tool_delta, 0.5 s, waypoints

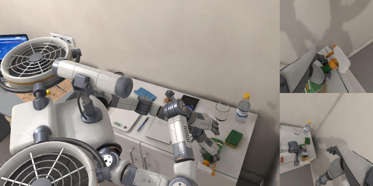R 146 881 650, 0 100 0, 96 0 29, 96, tips 15 -12 123, 21 106 124, 4 106 125, -13 107 122, -28 104 102. L 229 1257 754, -3 100 -2, -86 -2 50, 22, tips 15 -31 123, 23 -66 125, 7 -70 125, -10 -43 56, -22 -42 51. Camera 1303, -7 70 71, 100 10 0

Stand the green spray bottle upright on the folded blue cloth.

R501500500 L500502485498512500485t503471488i499514495m498516494r500500500l501501501
